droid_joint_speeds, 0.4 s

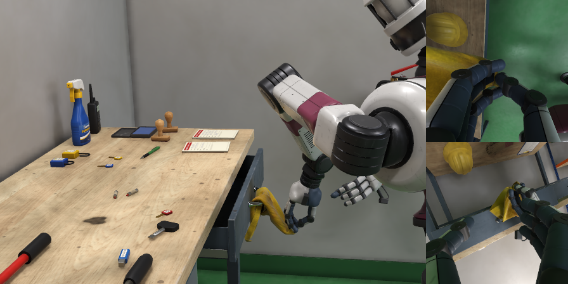R joints 108 49 34 86 -143 44 -38, 598 -207 759, 28 88 -38, -87 40 29, 68, tips 0 -43 145, 23 42 147, 0 42 147, -23 42 147. L joints 120 -11 37 86 -89 -45 141, 595 -11 714, 30 12 -95, -66 -69 -30, 0, tips 0 7 145, 23 2 144, 0 -9 150, -23 6 144. Torso joints 134. Camera -675 1112 1451, 80 -53 -27, -56 -83 -4

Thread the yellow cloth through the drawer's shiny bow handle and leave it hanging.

[0.00, 0.00, 0.00, 0.00, 0.00, 0.00, 0.00, 0.46, 0.000, 0.000, 0.000, 0.000, 0.000, 0.000, 0.000, 0.000, 0.000, 0.000, 0.000, 0.000, -0.02, 0.00, -0.04, -0.02, -0.05, 0.03, 0.00, 1.00, 0.000, 0.000, 0.000, 0.000, 0.000, 0.000, 0.000, 0.000, 0.000, 0.000, 0.000, 0.000, 0.000]
